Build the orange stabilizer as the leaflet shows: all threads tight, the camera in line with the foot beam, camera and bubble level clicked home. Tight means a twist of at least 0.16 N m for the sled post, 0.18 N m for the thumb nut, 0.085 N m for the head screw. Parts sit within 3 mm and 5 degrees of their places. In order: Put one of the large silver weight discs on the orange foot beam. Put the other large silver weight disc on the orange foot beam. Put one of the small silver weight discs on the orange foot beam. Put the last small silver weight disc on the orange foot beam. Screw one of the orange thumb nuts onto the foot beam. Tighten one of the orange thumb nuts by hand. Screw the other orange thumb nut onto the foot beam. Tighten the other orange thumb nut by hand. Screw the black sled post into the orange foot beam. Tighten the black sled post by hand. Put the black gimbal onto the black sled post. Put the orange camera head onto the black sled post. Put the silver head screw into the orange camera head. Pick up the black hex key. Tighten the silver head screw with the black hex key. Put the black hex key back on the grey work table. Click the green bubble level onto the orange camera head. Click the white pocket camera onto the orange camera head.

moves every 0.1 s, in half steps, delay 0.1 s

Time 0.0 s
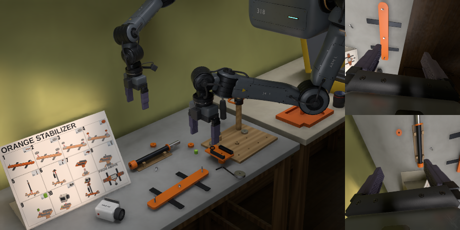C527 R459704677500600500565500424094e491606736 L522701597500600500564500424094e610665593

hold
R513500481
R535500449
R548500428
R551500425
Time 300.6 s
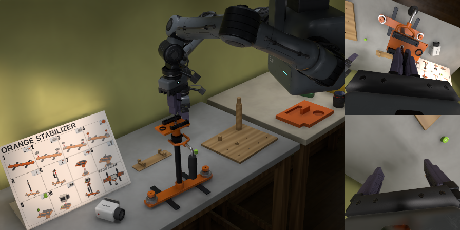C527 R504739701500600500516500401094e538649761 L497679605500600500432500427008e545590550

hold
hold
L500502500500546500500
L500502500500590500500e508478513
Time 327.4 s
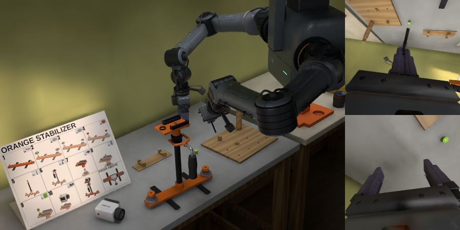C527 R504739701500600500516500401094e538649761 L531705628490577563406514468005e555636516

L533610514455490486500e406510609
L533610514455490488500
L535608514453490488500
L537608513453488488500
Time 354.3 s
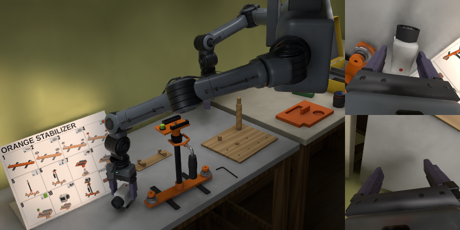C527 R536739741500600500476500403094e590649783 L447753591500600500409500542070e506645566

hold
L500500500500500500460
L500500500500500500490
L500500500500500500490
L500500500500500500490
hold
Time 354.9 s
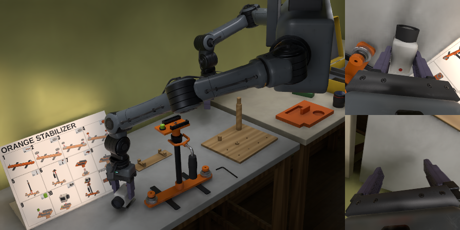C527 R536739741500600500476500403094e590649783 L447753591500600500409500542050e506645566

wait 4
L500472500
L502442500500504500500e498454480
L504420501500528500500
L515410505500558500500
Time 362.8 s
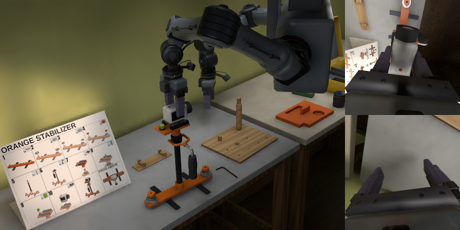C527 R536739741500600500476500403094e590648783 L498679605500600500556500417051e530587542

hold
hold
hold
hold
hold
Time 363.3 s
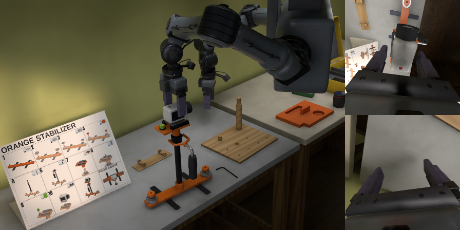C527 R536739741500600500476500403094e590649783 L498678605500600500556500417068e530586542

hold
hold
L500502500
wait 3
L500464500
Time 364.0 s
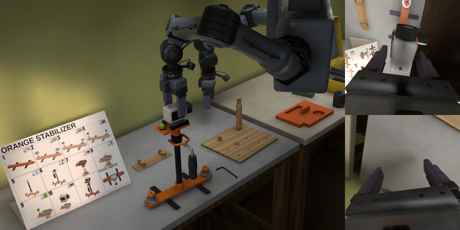C527 R536739741500600500476500403094e590649783 L498678605500600500556500417068e530587542

L500428500
L500418500e531462504
L500420500
L500418500
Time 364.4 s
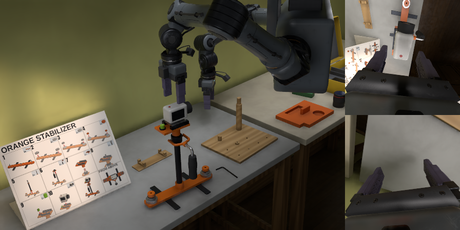C527 R536739741500600500476500403094e590649783 L498661605500600500556500417068e537579542

L500424500
L500454500
hold
hold
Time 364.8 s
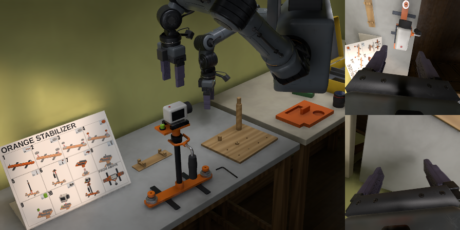C527 R536739741500600500476500403094e590649783 L498651605500600500556500417068e540576543

hold
L500500500
hold
hold
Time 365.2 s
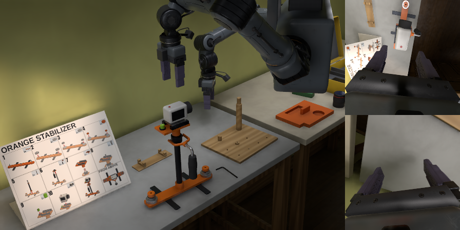C527 R536739741500600500476500403094e590649783 L498651605500600500556500417068e540576543

hold
hold
hold
hold
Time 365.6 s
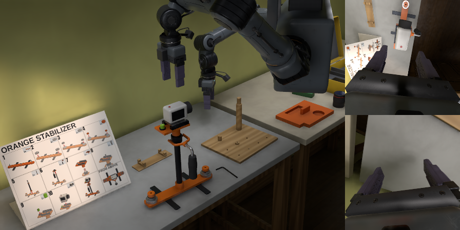C527 R536739741500600500476500403094e590649783 L498651605500600500556500417068e540576543

done
